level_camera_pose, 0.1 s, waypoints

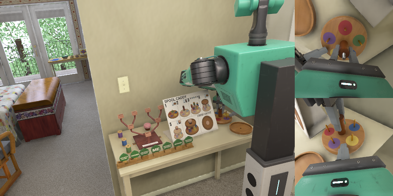R 587 809 1482, -80 54 25, 29 -2 96, 0. L 510 780 1503, 1 100 1, -76 0 65, 30. Base. Camera 849, -3 38 92, 100 9 0
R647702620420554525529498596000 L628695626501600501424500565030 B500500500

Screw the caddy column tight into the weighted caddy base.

R647705620421557524529499596000 L628695625500600500423500564041
